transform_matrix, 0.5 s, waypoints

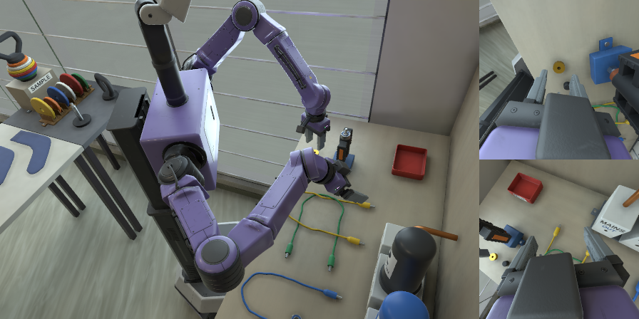R 539 -212 1024, 68 16 -71, 23 -97 0, 94. L 474 76 927, 0 0 -100, 62 -79 0, 46. Base. Camera 325 -840 1838, -10 69 -72, 99 0 -14
right matrix: 0.692 0.230 0.685 0.539 0.162 -0.973 0.164 -0.212 0.704 -0.002 -0.710 1.024; gripper: 0.094
left matrix: 0.788 0.615 0.003 0.474 0.615 -0.788 0.002 0.076 0.004 0.000 -1.000 0.927; gripper: 0.046
base: 0.000 0.000 0.000

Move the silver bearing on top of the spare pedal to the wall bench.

right matrix: 0.692 0.230 0.685 0.539 0.162 -0.973 0.163 -0.212 0.704 -0.002 -0.710 1.025
left matrix: 0.959 0.284 0.003 0.494 0.284 -0.959 0.005 0.061 0.004 -0.004 -1.000 1.056
base: 0.001 0.000 0.000
